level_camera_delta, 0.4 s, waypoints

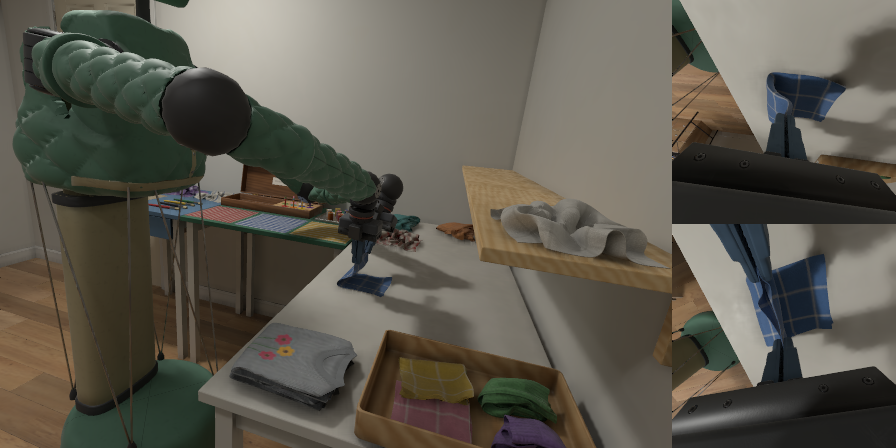R 87 343 949, 1 99 12, 91 4 -42, 2. L 123 341 1037, -28 87 -40, 85 3 -52, 2. Base. Camera 1213, 2 25 97, 100 -8 0

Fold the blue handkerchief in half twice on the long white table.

R528517488509500519498 L530519489509493521498 B500500500
